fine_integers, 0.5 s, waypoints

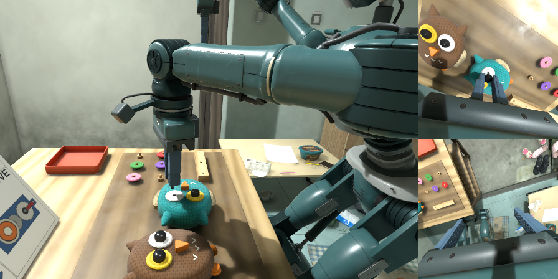R 444 -269 333, 0 0 -100, 0 -100 0, 110. L 496 244 107, -1 0 -100, 34 -94 0, 16. Base. Camera 451 696 364, -4 -93 -37, -100 2 5
44353,-26924,33287,-31411,5,-6,11000,49575,24447,10739,-30929,-5486,92,1641,0,0,0

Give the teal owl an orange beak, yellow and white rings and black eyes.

44356,-26939,33267,-31412,3,-5,11000,49112,24185,9196,-30934,-5488,91,31,-15,7,1
